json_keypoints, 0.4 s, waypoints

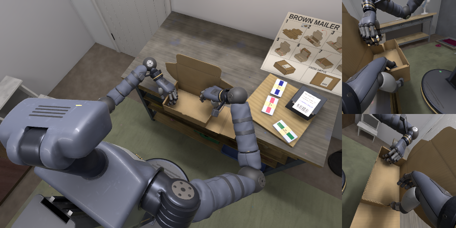R 521 -128 896, 2 4 -100, 29 96 5, 54, tips 14 12 124, 21 81 125, 4 81 125, -13 82 122, -27 82 110. L 462 88 831, -45 -17 -88, -6 99 -16, 15, tips 17 -40 122, 20 -64 123, 4 -77 125, -13 -71 121, -27 -84 110. Base. Camera 94 -258 1722, 32 29 -90, 49 -86 -11
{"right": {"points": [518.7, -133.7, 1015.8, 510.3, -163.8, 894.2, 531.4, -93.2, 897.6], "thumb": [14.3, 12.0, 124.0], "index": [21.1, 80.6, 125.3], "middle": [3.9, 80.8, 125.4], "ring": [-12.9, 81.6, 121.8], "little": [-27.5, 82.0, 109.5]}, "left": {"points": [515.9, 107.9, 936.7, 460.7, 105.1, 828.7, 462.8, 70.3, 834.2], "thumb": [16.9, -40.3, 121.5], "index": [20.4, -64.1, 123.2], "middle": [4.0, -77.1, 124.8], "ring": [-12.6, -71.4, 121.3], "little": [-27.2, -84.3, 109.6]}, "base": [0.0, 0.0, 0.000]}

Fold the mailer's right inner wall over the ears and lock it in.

{"right": {"points": [502.0, -230.6, 1011.4, 499.7, -236.6, 885.7, 508.6, -163.6, 905.0], "thumb": [15.3, 11.6, 124.0], "index": [21.2, 81.7, 125.2], "middle": [4.0, 81.5, 125.3], "ring": [-13.0, 82.6, 121.8], "little": [-27.7, 84.6, 109.2]}, "left": {"points": [520.8, 106.8, 919.5, 459.3, 96.0, 816.5, 461.2, 75.7, 819.6], "thumb": [17.2, -50.4, 118.2], "index": [20.4, -64.5, 123.6], "middle": [4.0, -77.0, 124.8], "ring": [-12.6, -71.2, 121.3], "little": [-27.5, -84.2, 109.7]}}
